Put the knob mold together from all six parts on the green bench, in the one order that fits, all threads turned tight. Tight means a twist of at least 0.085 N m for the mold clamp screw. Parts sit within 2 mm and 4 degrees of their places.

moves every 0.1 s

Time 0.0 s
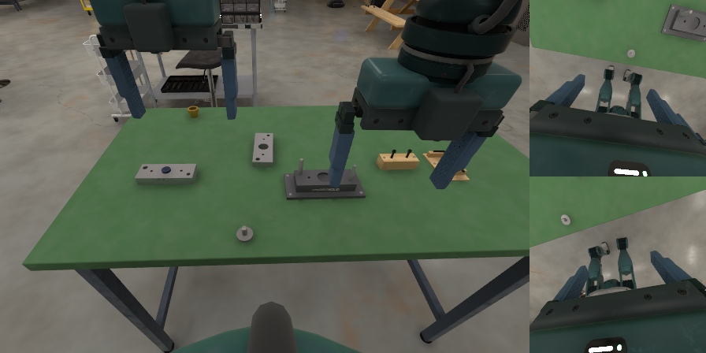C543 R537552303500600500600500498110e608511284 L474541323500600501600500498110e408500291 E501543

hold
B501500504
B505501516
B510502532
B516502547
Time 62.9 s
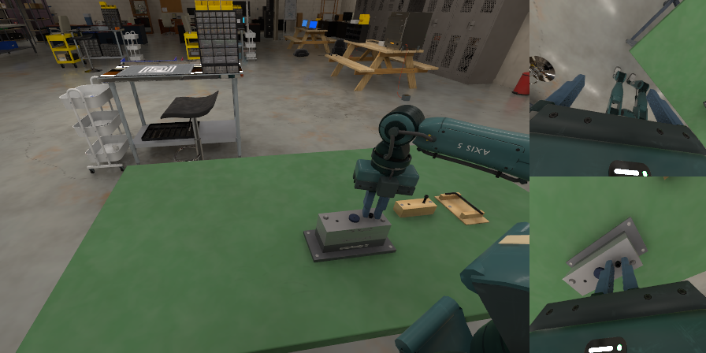C534 R560598357500600500598500480015e611543302 L390542269500600500573500568110e374514201 E469534

R500500500500444500500
R500500500500453500500
R500499500500474500500
hold
R500500500500499500500
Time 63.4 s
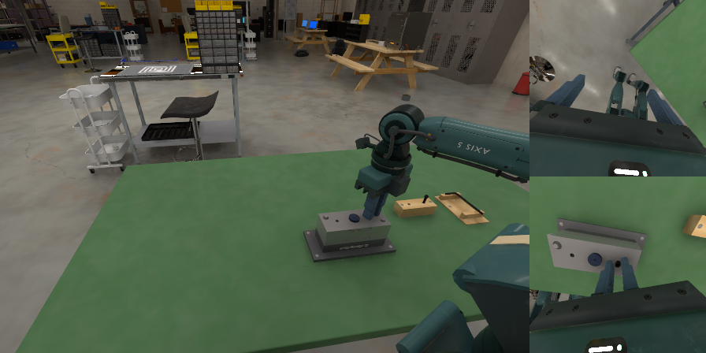C534 R560598357500600500586501551015e611543303 L390542269500600500573500568110e374514201 E469534

R500501500500500500485
hold
R500500500
hold
hold
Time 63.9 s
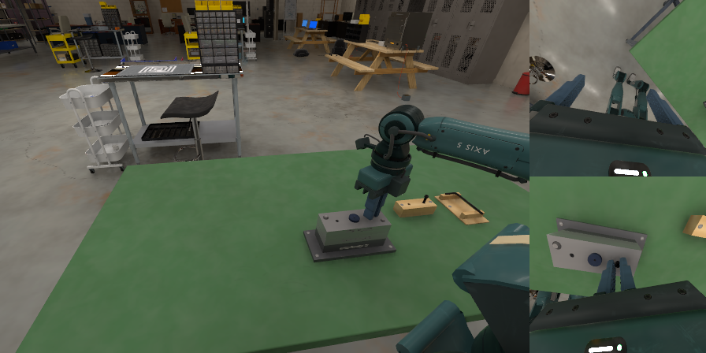C534 R560598357500600499586500551009e611543303 L390542269500600500573500568110e374514201 E469534

hold
R500500500500508500500
R500500500500529500500
R500500500500548500500
R500500500500555500500
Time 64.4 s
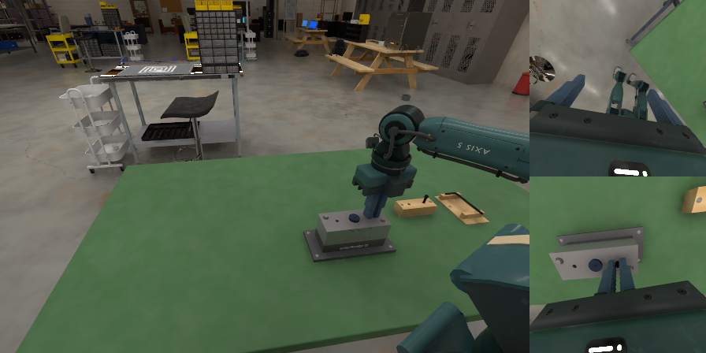C534 R560598357500600500599500516008e611543303 L390542269500600500573500568110e374514201 E469534

R500500500499556500500
R500500500499556500500
R500500500499556500500
R499500500500556500500
R499500500500556500500e500504501 Le500499500
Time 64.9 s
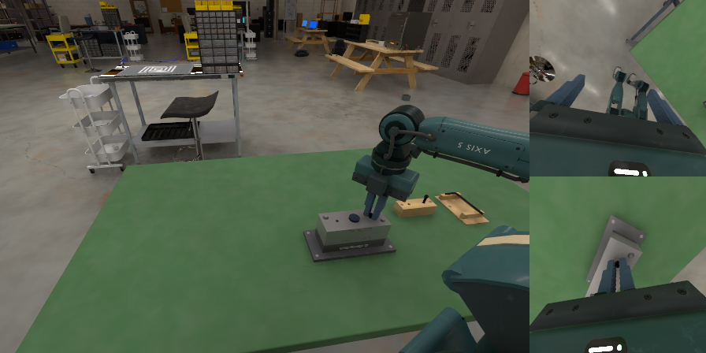C534 R560598357500600500566500424008e611542303 L390542269500600500573500568110e374514201 E469534

R499500500499556500500
R499500500499557500500
R499500500499556500500
R499500500500556500500
R499500500500556500500
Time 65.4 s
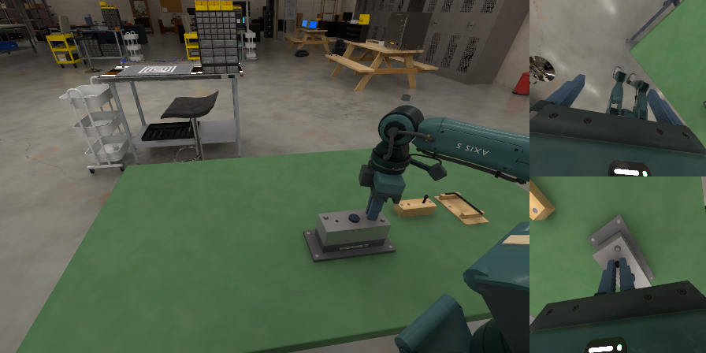C534 R560598356500600500470500405008e611543303 L390542269500600500573500568110e374514201 E469534

R499500501500556500500
R499500501500556500500
R499500501500556500500
R499500501500556500500
R499500501500556500500
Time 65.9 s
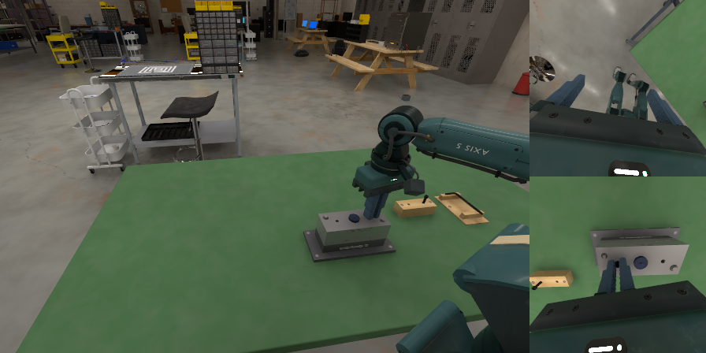C534 R560598357500600500403500477008e611543303 L390542269500600500573500568110e374514201 E469534

R500500501500556501500
R500500501500556501500
R500500501499556500500
R500500501499556500500
R500500501500556500500e500504500 Le500499500
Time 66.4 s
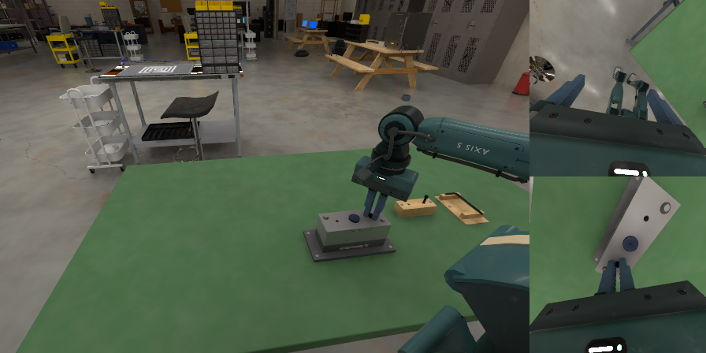C534 R560598357500600499429500571008e611542303 L390542269500600500573500568110e374514201 E469534

R500500501500556499500
R500500501500557500500
R500500500500557500500
R500500500499556500500
R500500500499548500500
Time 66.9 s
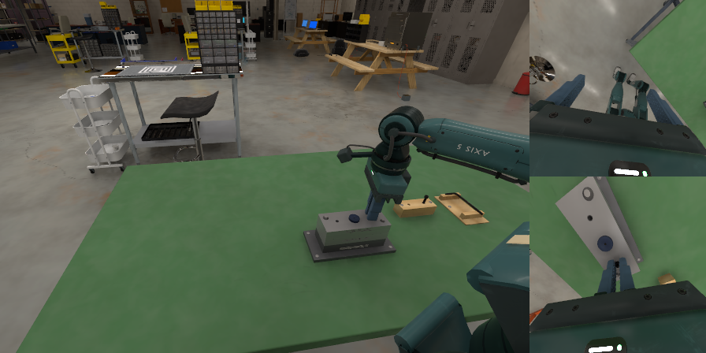C534 R560598357500600500523500597008e611543302 L390542269500600500573500568110e374514201 E469534

R500500500500527500500
hold
hold
R500500500500500500510
R500500500500500500507
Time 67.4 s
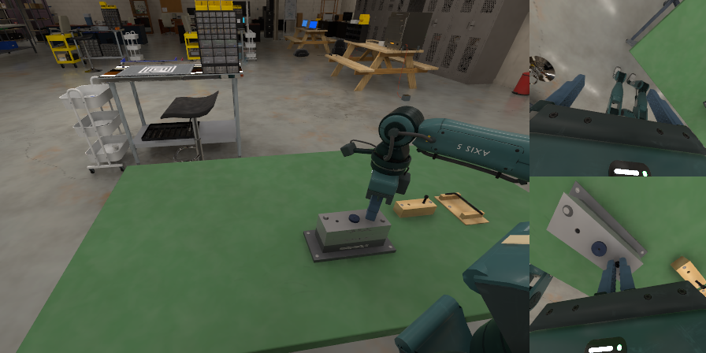C534 R560598357500600500545500589013e611543302 L390542269500600500573500568110e374514201 E469534

hold
R500500500
R500500500500498500500
R500500500500482500500
R500500500500460500500
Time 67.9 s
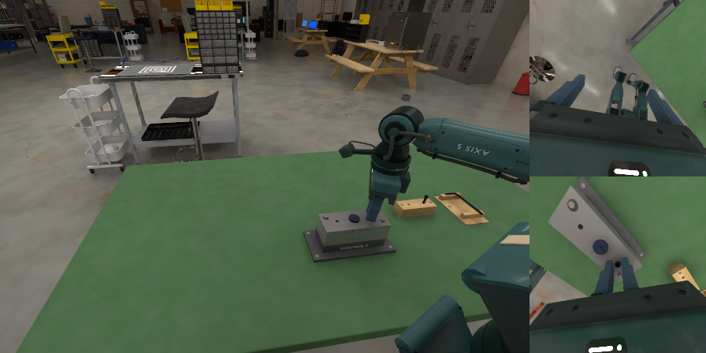C534 R560598357500600500529500596015e611543303 L390542269500600500573500568110e374514201 E469534

R500500500500447500500
R500499500501444500500
R500500500501444500500
R500500500501444500500
R500500500500444500500
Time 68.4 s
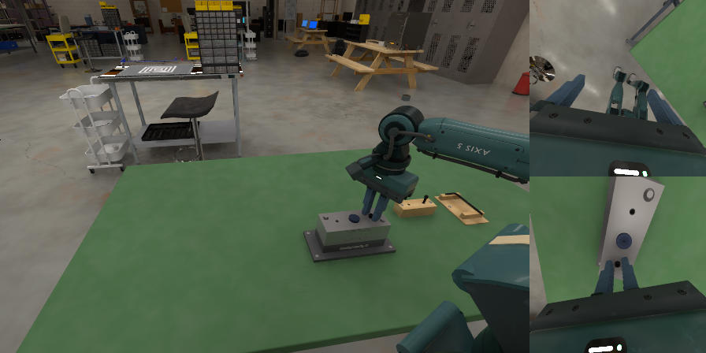C534 R560598357500600500434500575015e611543303 L390542269500600500573500568110e374514201 E469534

R500500500500444500500
R500500500501444500500
R500499500501444500500e500502500
R500499500501444500500
R500499501500444500500
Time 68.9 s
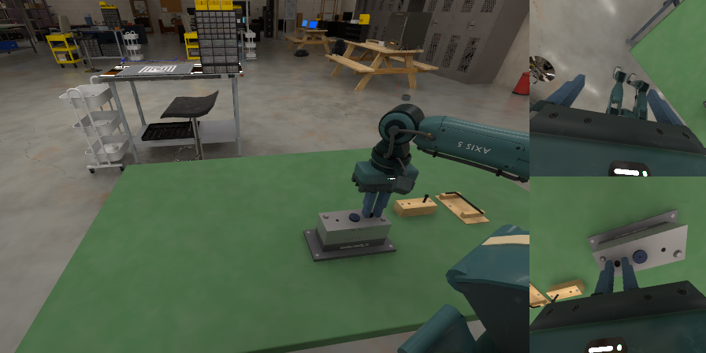C534 R559597357500600500402500482015e611542303 L390541269500600500573500568110e374514201 E469534

R500500500500444500500
R500501500500444500500
R500500500501444500500
R500499500501444500500
R500500500500444500500
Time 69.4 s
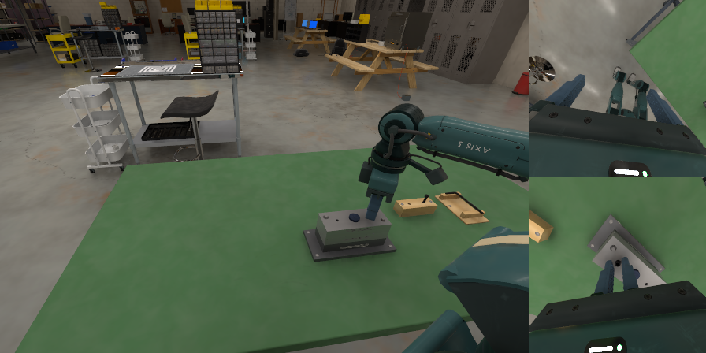C534 R560597357500600500464500407015e611542303 L390541269500600500573500568110e374514201 E469534

R500500500500444500500
R500500500500444500500
R500500500500444500500e500503499 Le499500500
R500500500500444501500
R500499501501442501500
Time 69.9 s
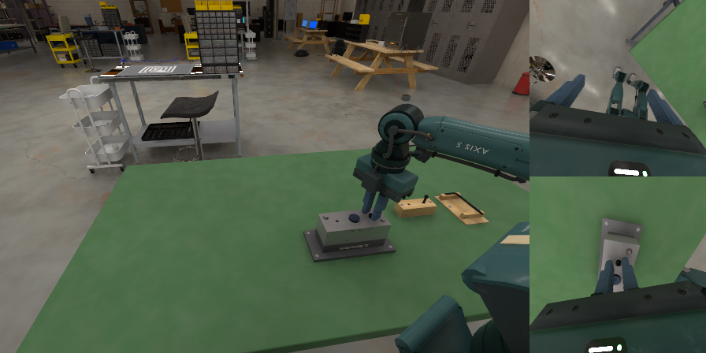C534 R559598357500600500561500421015e611543303 L390542269500600500573500568110e374514201 E469534

R500501499501443500500
R500500500501444500500
R500500500500444500500
R500500500500444500500
R500499500500444500500
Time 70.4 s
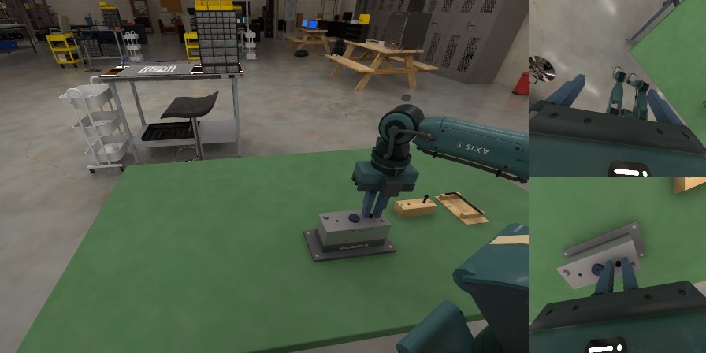C534 R559598357500600500599500511015e611543303 L390542269500600500573500568110e374514201 E469534

R500500500501445500500
R500500500501462500500
hold
R500500500500497500500
R500500500500500500485
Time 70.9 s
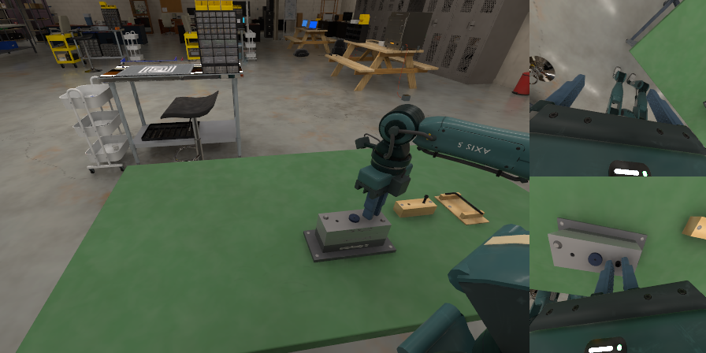C534 R559597357500600500585500553015e611543303 L390542269500600500573500568110e374514201 E469534

hold
hold
hold
R500500500500501500500
R500500500499518500500
R500500500499540500500
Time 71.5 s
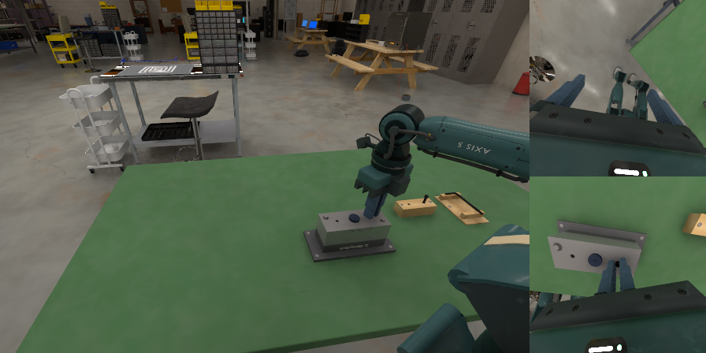C534 R560597357500600500590500544009e611542303 L390542269500600500573500568110e374514201 E469534

R500500500499553500500
R500500500500556500500
R500500500500556500500e500503500
R499500500499556500500
R499500500499556500500
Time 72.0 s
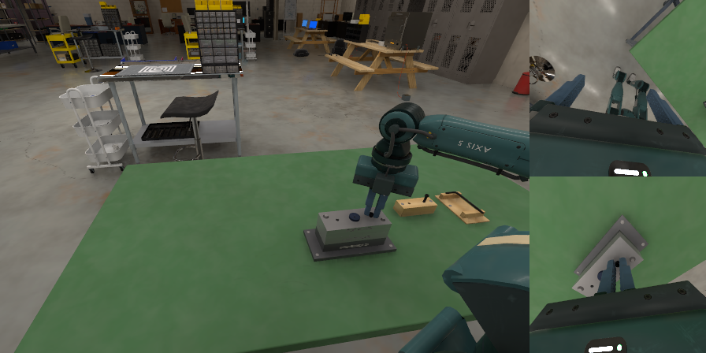C534 R563593354500600500585500448009e614539300 L393538267500600500574500568110e376511200 E469534

R499500500500556500500
R499500500500555500500
R499500500500556500500
R499500500500556500500
R499500500500556500500
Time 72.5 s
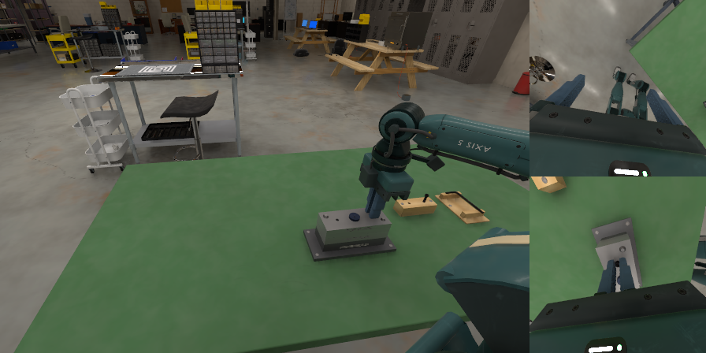C534 R563593354501600500500500400009e614539300 L393538267500600500574500568110e376510200 E469534

R498500501500557501500
R498500501500556501500
R499500501500556500500
R499500501500556500500
R499500501500556500500
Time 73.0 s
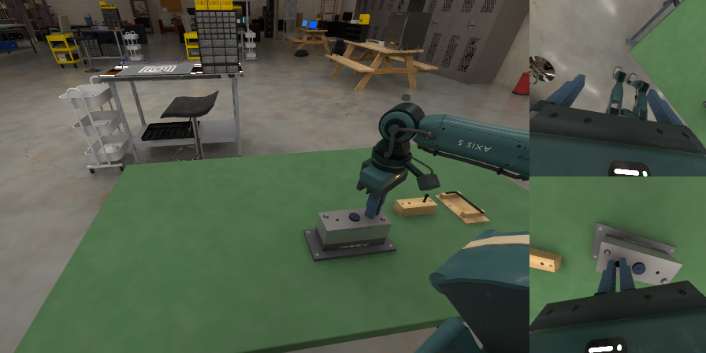C534 R563593354501600500415500448009e614538300 L393538267500600500574500568110e376510200 E469534

R499500501500556501500
R499500501500556500500e500504500 Le499500500
R499500501500556500500
R499500501500559500500
R500500501500558500500
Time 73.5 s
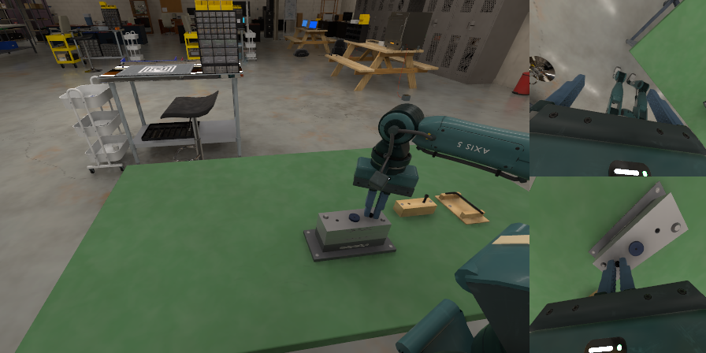C534 R559597356500600500411500545009e611543303 L390541269500600500573500568110e374514201 E469534

R500500501500556500500
R500500501500556500500
R500500501500556500500
R500500501500556500500
R500500501500556500500
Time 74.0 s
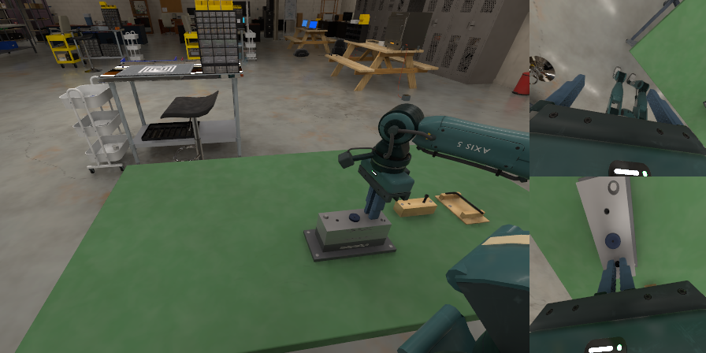C534 R559597357500600500492500600009e611542303 L390541269500600500573500568110e374514201 E469534

R500500501499555500500
R500500500500538500500
R500500500500516500500
hold
hold
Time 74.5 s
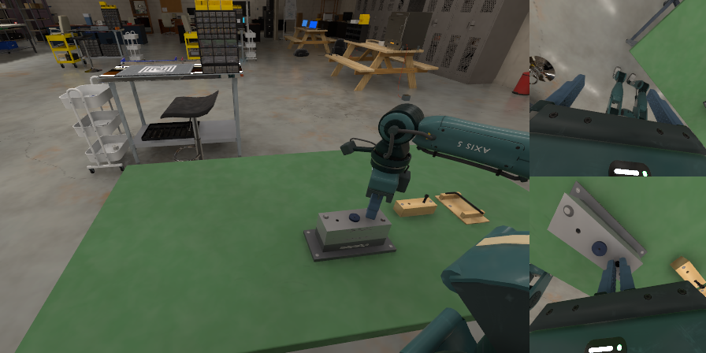C534 R559597357500600500545500589009e611542303 L390541269500600500573500568110e374514201 E469534

R500500500500500500510
R500500500500500500506
R500500500500498500500
R500500500500481500500
R500500500500460500500
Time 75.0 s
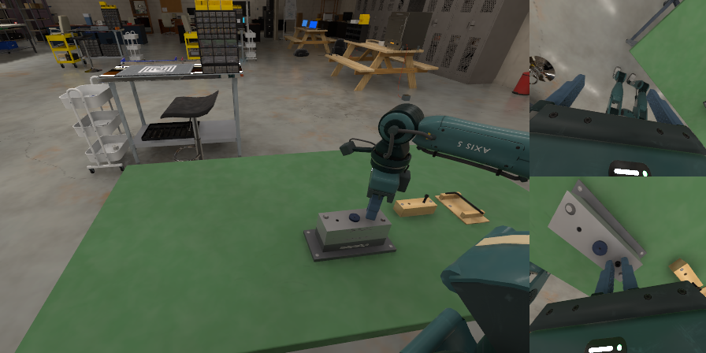C534 R559597357500600500535500594015e611542303 L390541269500600500573500568110e374514201 E469534

R500500500500448500500
R500500500500444500500
R500500500500444500500
R500500500501444500500
R500500500501444500500
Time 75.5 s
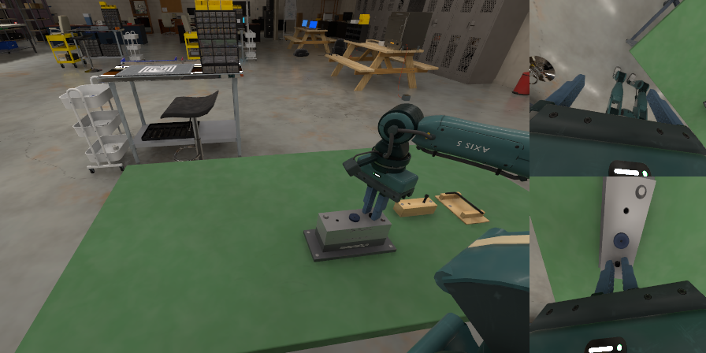C534 R559597357500600500450501587015e611542303 L390541269500600500573500568110e374514201 E469534

R500500500501443500500
R500501500500443500500
R500500500500444500500
R500500500500444500500
R500500500501444500500
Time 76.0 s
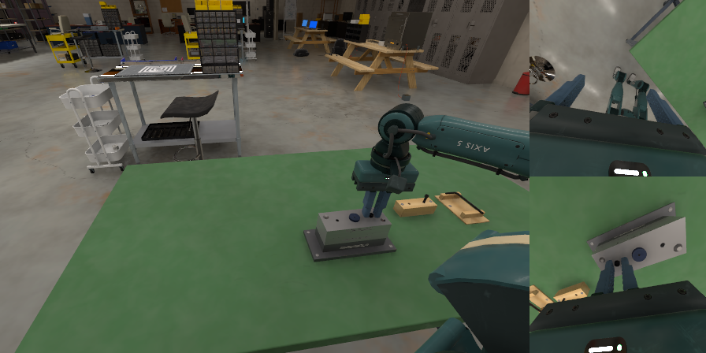C534 R559597357500600500400500492015e611542303 L390541269500600500573500568110e374514201 E469534

R500500500501444501500
R500500500500444501500
R500500500500444500500
R500500500501444500500e500503501
R500500500501444500500
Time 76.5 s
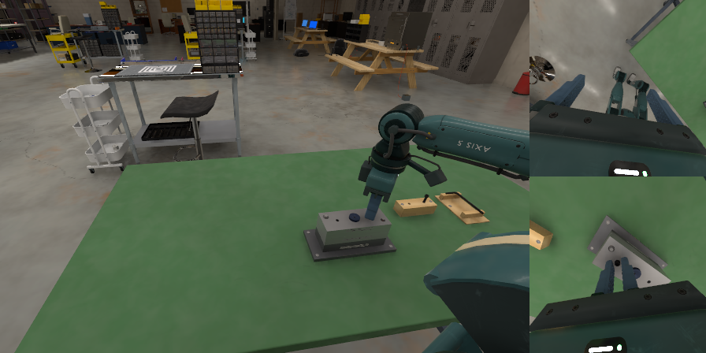C534 R559597357500600500455500411015e611542303 L390541269500600500573500568110e374514201 E469534

R501500500501444500500
R500499500500444500500
R500500500500444500500
R500501500500444500500
R500500500501444500500
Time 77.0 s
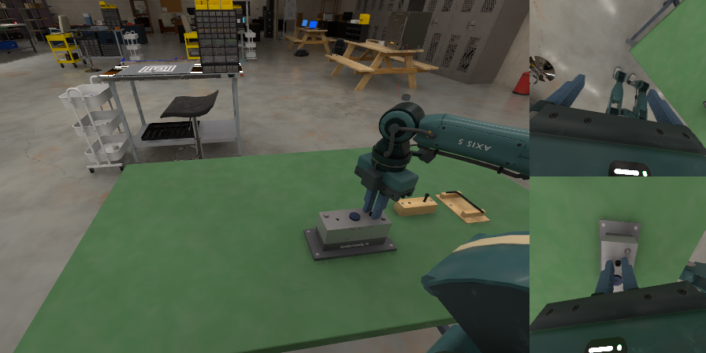C534 R563593354500600500552500415015e614538300 L393537267500600500574500568110e376510200 E469534

R500500500501444500500
R500500500500444500500
R500500500500444500500
R500500500500443500500
R500500500501444500500
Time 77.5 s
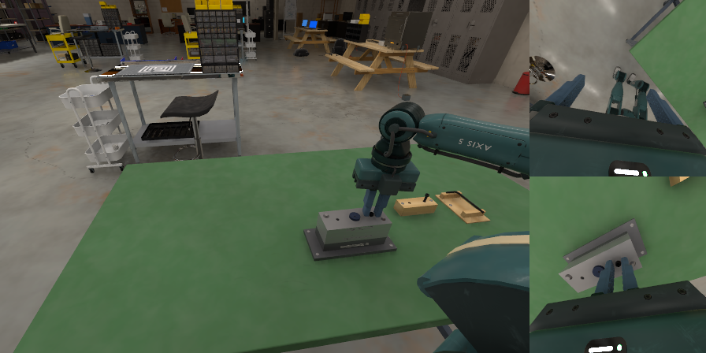C534 R563593354500600500600500501015e614537300 L393537267500600500574500568110e376511200 E469534

R500500500501445500500
R500500500500463500500
R500500500500484500500
hold
R500500500500500500486
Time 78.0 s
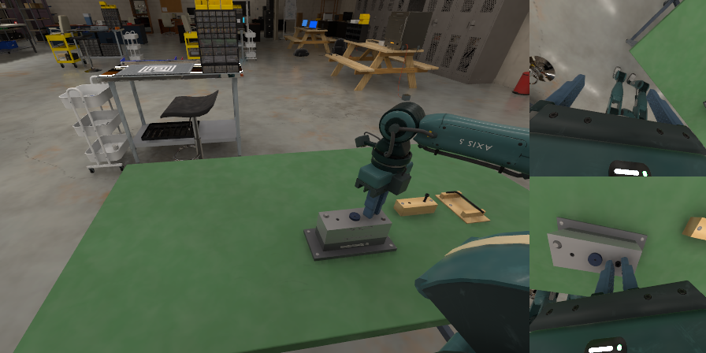C534 R563593354500600500585500553015e614537300 L393537267500600500574500568110e376511200 E469534

hold
hold
hold
hold
hold
R500500500500502500500
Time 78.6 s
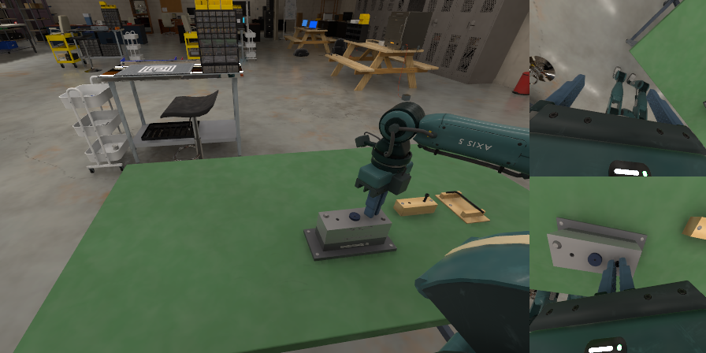C534 R563593354500600500585500552008e614537300 L393537267500600500574500568110e376511200 E469534

R500500500500518500500
R500500500500540500500
R500500500499553500500e500504500 Le499500500
R500500500499555500500
R500500500499558500500
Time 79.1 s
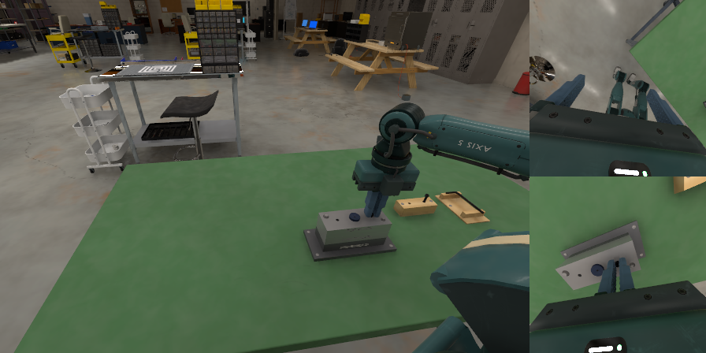C534 R563594354500600500599500488008e614538300 L393538267500600500574500568110e376511200 E469534

R499500500500558500500
R499500500500556500500
R499500500500556500500
R499500500499557501500
R499500500499557501500
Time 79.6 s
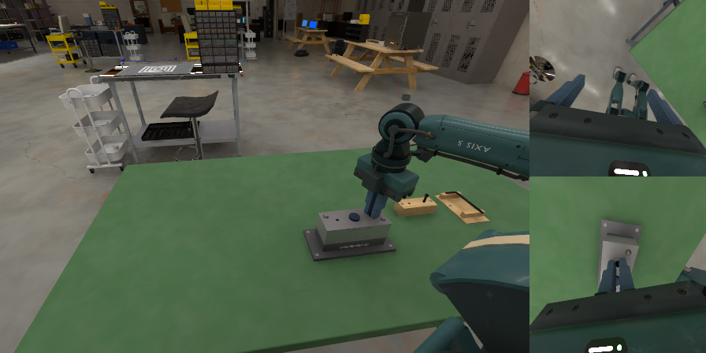C534 R563594354500600500540500408008e614538300 L393538267500600500574500568110e376511200 E469534

R499500500500556500500
R499500500500556500500
R499500500500556500500
R499500501500556500500
R499500501500556500500
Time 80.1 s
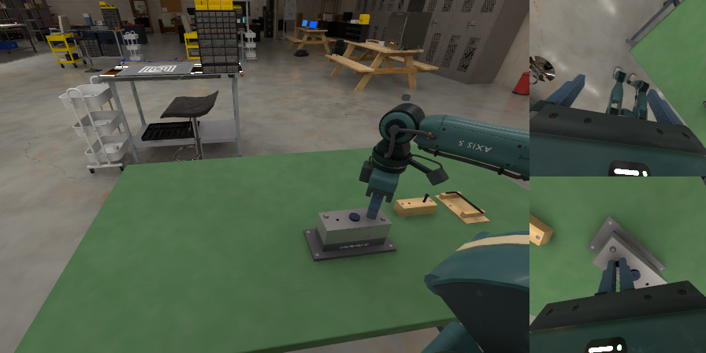C534 R563594354500600500443500418008e614538300 L393538267500600500574500568110e376511200 E469534

R499500501500556500500
R499500501500556500500
R499500501500556500500
R499500501500556500500
R499500501500556501500
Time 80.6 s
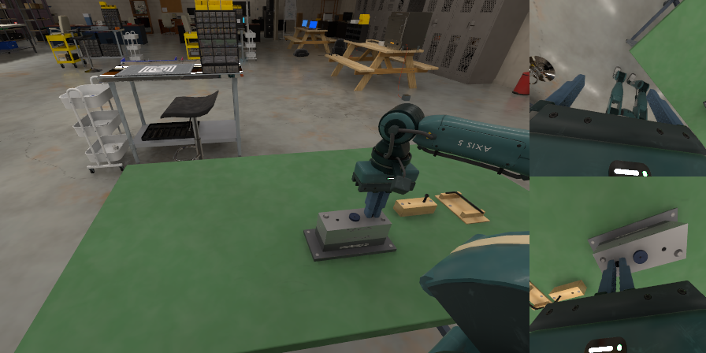C534 R563594354501600500400501506008e614538300 L393538267500600500574500568110e376511200 E469534

R500500501500556501500e500504500 Le499500500
R500500501500556500500
R500500501499560500500
R500500501499559500500
R500500501499556500500
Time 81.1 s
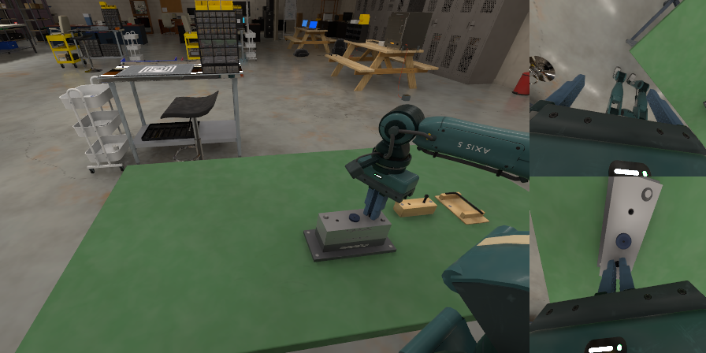C534 R559598357500600500453500588008e611542303 L390542269500600500573500568110e373515202 E469534

R500500501500556499500
R500500501500556499500
R500500501500555500500
R500500500500538500500
R500500500500516500500
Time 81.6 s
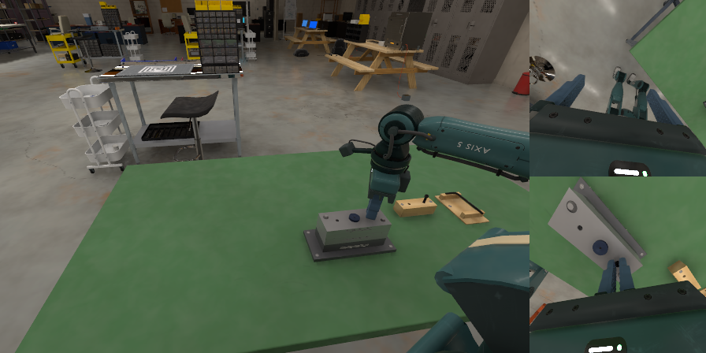C534 R559598357500600500542500591008e611542303 L390541269500600500573500568110e373515202 E469534

hold
hold
R500500500500500500510
R500500500500500500507
hold
